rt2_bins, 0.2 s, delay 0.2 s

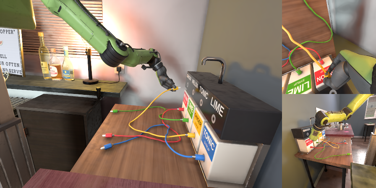R 393 -635 166, -45 -83 -33, 59 0 -81, 4, tips 17 33 123, 16 59 125, 6 45 62, -10 43 56. Base. Camera -375 -671 393, 90 26 -34, 29 -95 5

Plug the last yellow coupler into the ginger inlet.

0 129 119 134 136 136 123 255 128 128 128 128 128 128 128 128 128 128 128 128 128 128 128
